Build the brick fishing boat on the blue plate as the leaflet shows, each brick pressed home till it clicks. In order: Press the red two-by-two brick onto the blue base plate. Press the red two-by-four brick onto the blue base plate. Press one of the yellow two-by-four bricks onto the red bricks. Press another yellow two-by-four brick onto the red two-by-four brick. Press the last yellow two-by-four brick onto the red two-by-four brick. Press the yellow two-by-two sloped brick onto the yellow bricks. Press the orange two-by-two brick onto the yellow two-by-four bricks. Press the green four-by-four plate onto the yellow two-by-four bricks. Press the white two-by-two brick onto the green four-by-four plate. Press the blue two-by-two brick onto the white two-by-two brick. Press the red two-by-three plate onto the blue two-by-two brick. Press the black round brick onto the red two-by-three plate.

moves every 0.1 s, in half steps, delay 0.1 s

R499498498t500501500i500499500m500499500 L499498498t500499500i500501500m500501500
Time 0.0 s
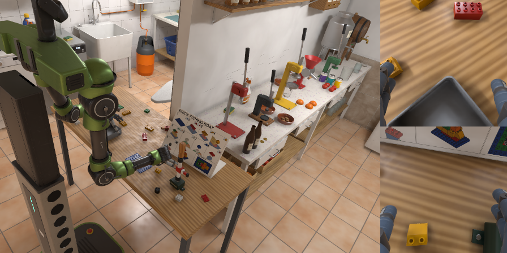C536 R502800565539580545587484454126t500425646i512574647m488574647e427741479 L412800649556583507511501401126t500575645i512426647m488426647e354736582

R500482500t500509500i500491500m500491500 L501484502502496501500t500491500i500509500m500509500
R501456502502500499500t500512500i500488500m500488500 L502462509504490501500t500488500i500512500m500512500
R509422515504504491500t500511500i500489500m500489500 L512454509509472504500t500489500i500511500m500511500
R520392528505512483500t500510499i500490499m500490499 L526464505514446510500t500489500i500511500m500511500
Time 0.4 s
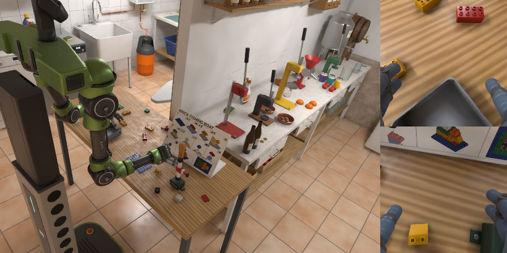C536 R502796565539580546587484453112t500435646i512563647m488563647e427741479 L412797650555583510514502401112t500565646i512436647m488436647e354736581

R538374537502524478500t500511500i500489500m500489500 L539476494518426511500t500489500i500511500m500511500
R556366537501536480500t500511500i500489500m500489500 L544480482518412511500t500489500i500511500m500511500
R578372533504546486500t500512500i500488500m500488500 L546480475519408507500t500489500i500511500m500511500
R597382525509552498500t500511500i500489500m500489500 L549478471518408503500t500489500i500511500m500511500
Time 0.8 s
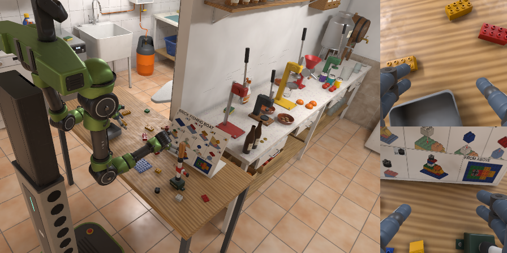C536 R509775571554574539577475441086t500448646i512551647m488551647e429741480 L418793650538584538553513416087t500553646i512449647m488449647e352740567

R614398513514554508500t500511500i500489500m500489500 L553476472519412497500t500489500i500511500m500511500
R629412498518554517500t500511500i500488500m500488500 L556478475519416490500t500489500i500511500m500511500
R636426478522554526500t500507500i500494500m500494500 L555482479517426482500t500496500i500503500m500503500
R639440460526554534500t500510498i500492499m500492499 L552486484516438477500t500484497i500512498m500512498
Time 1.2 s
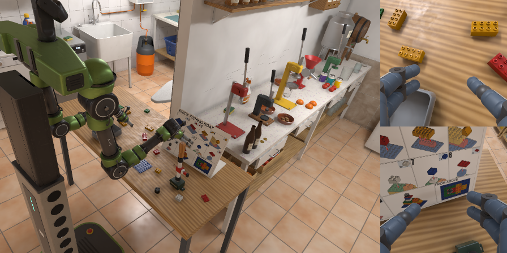C536 R529758573561575527556484419060t500461646i512537647m488537647e440740489 L426789647513579560587520455061t500540646i512461647m488461647e348741556

R632460437533554542500t500504500i500496500m500496500 L544488491512452476500t500497499i500502499m500502499
R620480420538554545500t500509498i500492499m500492499 L535492493508464477500t500484496i500513498m500513498
R598506402541556550500t500521494i500483496m500483496 L524494496505476483500t500503501i500500501m500500501
R572532391542556554500t500506499i500495499m500495499 Li500499501m500499501
